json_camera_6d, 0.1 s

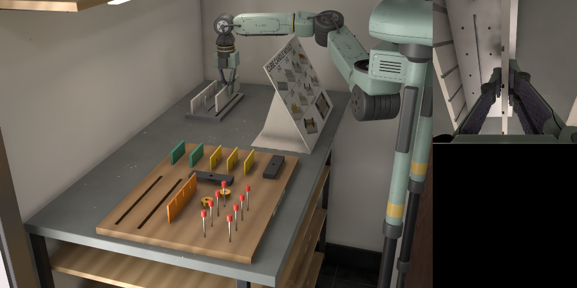R 43 -201 1901, 6 90 43, 93 11 -34, 8. Base. Camera 690, -3 -91 -42
{"arm": {"position": [0.043, -0.201, 1.901], "rotation": [0.350, -0.424, 0.835, 0.935, 0.106, -0.339], "gripper": 0.008}, "base": [0.000, 0.000, 0.000]}

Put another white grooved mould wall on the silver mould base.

{"arm": {"position": [0.041, -0.195, 1.904], "rotation": [0.350, -0.428, 0.833, 0.935, 0.112, -0.336], "gripper": 0.000}, "base": [0.000, 0.000, 0.000]}
